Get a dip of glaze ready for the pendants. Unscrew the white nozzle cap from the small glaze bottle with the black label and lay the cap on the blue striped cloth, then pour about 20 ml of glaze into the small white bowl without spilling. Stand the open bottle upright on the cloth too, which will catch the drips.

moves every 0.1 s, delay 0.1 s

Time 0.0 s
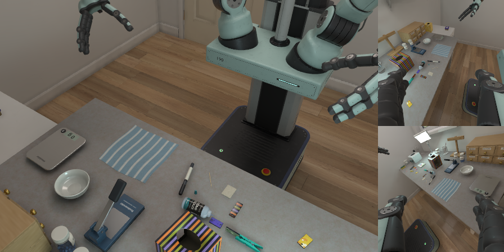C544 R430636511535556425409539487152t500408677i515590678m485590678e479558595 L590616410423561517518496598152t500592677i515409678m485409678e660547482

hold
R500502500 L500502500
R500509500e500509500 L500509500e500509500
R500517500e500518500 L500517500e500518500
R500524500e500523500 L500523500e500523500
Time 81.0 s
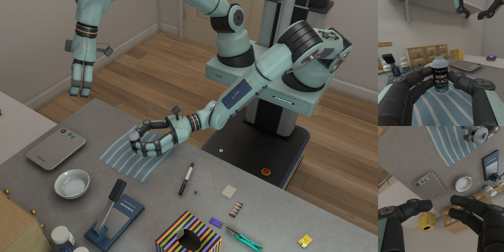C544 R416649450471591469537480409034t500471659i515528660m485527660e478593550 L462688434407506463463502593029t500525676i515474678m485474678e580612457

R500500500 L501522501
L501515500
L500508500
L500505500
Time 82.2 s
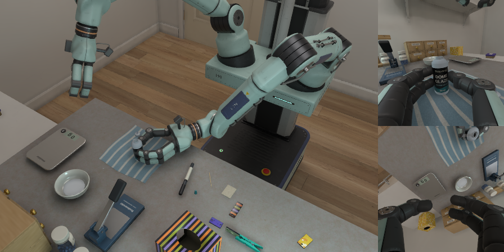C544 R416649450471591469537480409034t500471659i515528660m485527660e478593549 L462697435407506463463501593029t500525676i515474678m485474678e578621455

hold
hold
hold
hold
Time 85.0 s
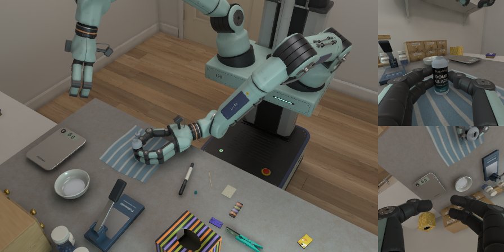C544 R416649450471591469537480409034t500471659i515528660m485527660e478593549 L462697435407506463463501593029t500525676i515474678m485474678e578621455

hold
hold
hold
hold
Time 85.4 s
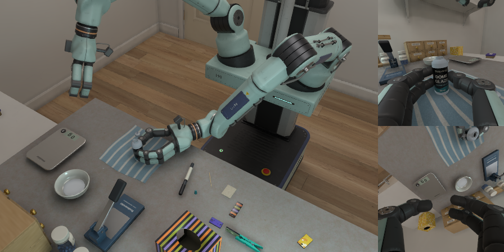C544 R416649450471591469537480409034t500471659i515528660m485527660e478593549 L462697435407506463463501593029t500525676i515474678m485474678e578621455

hold
hold
Lt500479492i500516495m500517495
Lt500490497i500507498m500508498
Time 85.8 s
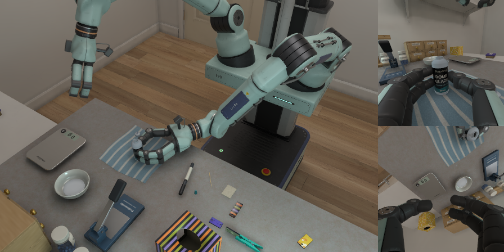C544 R416649450471591469537480409034t500471659i515528660m485527660e478593549 L462697435407506463463501593029t500525676i515474678m485474678e578621455

Lt500501500i500500501m500500501
Li500499500m500499500
hold
Lt500500499i500499499m500499499
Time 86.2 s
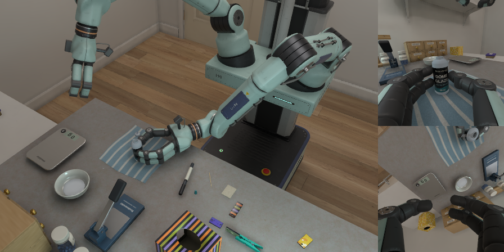C544 R416649450471591469537480409034t500471659i515528660m485527660e478593549 L462697435407506463463501593033t500528677i515472678m485473679e578621455

Lt500501499i500498499m500499499
Lt500506500i500494500m500495500
Lt500511500i500491500m500491500
Lt500512500i500489500m500489500
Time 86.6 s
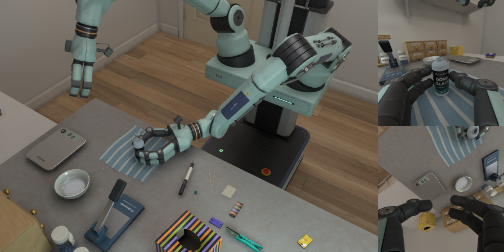C544 R416649450471591469537480409034t500471659i515528660m485527660e478593549 L462697435407506463463501593043t500533676i515467678m485468678e578621455

Lt500510500i500490500m500490500
Li500495500m500494500
hold
hold
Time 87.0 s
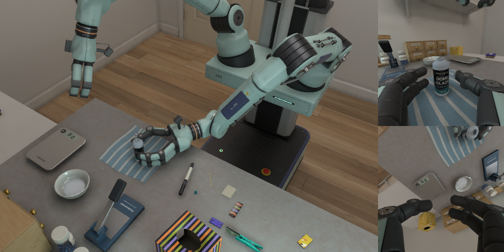C544 R416649450471591469537480409034t500471659i515528660m485527660e478593549 L462697435407506463463501593061t500542676i515459678m485459678e578621455

hold
hold
hold
hold
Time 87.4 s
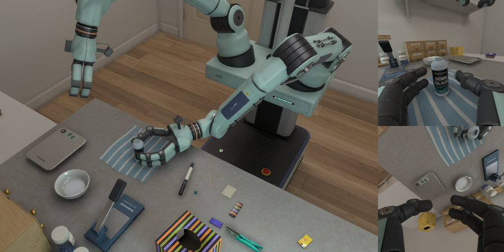C544 R416649450471591469537480409034t500471659i515528660m485527660e478593549 L462697435407506463463501593062t500543676i515459678m485459678e578621455

hold
L501499500
L503499501
L508496503
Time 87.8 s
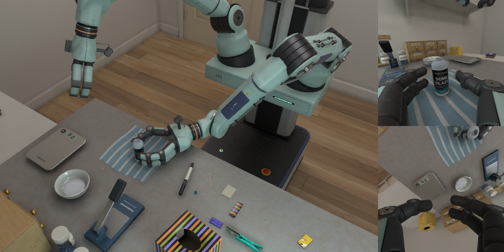C544 R416649450471591469537480409034t500471659i515528660m485527660e478593549 L463697435407506463463501593062t500543676i515459678m485459678e578620455

L514491506
L518483508500500499500
L521476509501500497500
L519467507502500495500e520456514
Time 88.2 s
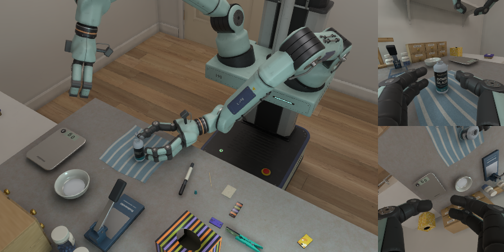C544 R416649450471591469537480409034t500471659i515528660m485527660e478593549 L470690438407508463463502593062t500543676i515459678m485459678e584612455

L515460506503500493500e522448522
L511456505504500491500e526445528
L508453504505500489500e529446531
L506456503504500489500e528453532
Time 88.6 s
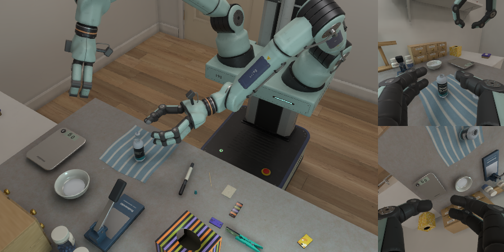C544 R416649450471591469537480409034t500471659i515528660m485527660e478593549 L475673440409521464463501593062t500543676i515459678m485459678e595590465

L505460502504500490500e525462529
L504471502503500492500e518474522
L503481501502500495500e511484515
L501491500
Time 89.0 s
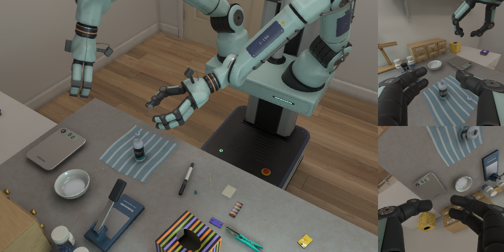C544 R416649450471591469537480409034t500471659i515528660m485527660e478593549 L477660440412533465464502593062t500543676i515459678m485459678e603578475

hold
hold
hold
hold
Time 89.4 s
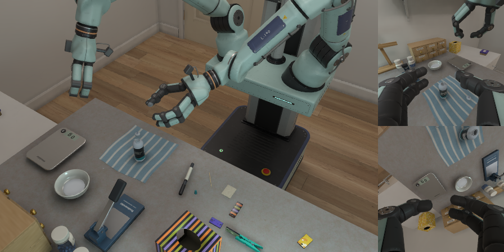C544 R416649450471591469537480409034t500471659i515528660m485527660e478593549 L477659440412533465464502593062t500543676i515459678m485459678e604577475

hold
hold
hold
hold
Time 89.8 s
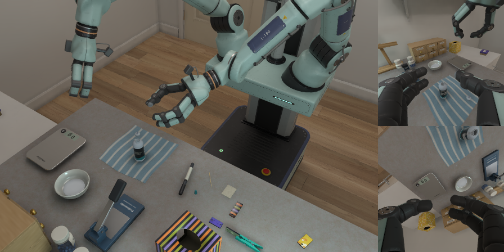C544 R416649450471591469537480409034t500471659i515528660m485527660e478593549 L477659440412533465463502593062t500543676i515459678m485459678e603577475

hold
hold
hold
hold
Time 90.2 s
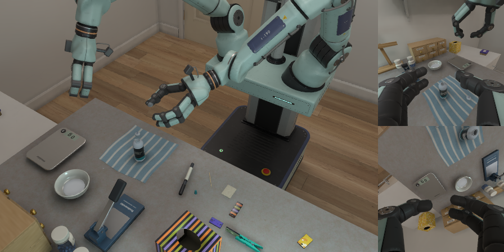C544 R416649450471591469537480409034t500471659i515528660m485527660e478593549 L477659440412533465464502593062t500543676i515459678m485459678e603577475

hold
hold
hold
hold
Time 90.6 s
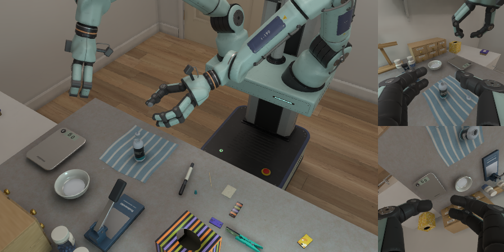C544 R416649450471591469537480409034t500471659i515528660m485527660e478593549 L477659440412533465464502593062t500543676i515459678m485459678e603577475

hold
hold
hold
hold
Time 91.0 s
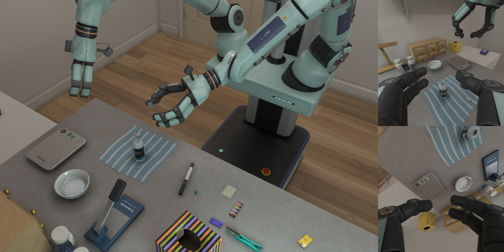C544 R416649450471591469537480409034t500471659i515528660m485527660e478593549 L477659440412533465464502593062t500543676i515459678m485459678e603577475

hold
hold
hold
hold
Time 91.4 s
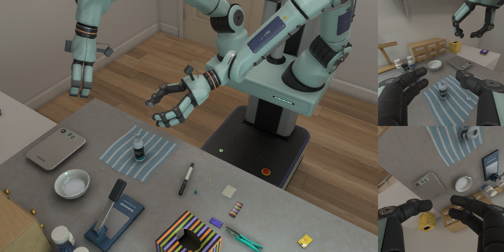C544 R416649450471591469537480409034t500471659i515528660m485527660e478593549 L477659440412533465464502593062t500543676i515459678m485459678e603577475

done
